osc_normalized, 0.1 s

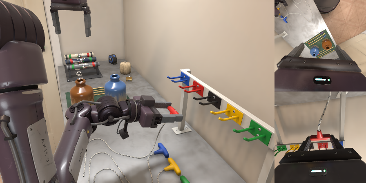R 428 -442 181, 58 -79 -20, 81 59 0, 69. L 508 -62 388, 0 0 -100, 0 100 0, 110. Camera -171 -516 547, 85 27 -45, 30 -95 0

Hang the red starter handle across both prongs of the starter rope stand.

[-0.012, 0.029, 0.076, -0.083, -0.069, -0.009, -0.07, 0.000, 0.000, 0.000, 0.000, 0.000, 0.000, -1.00]
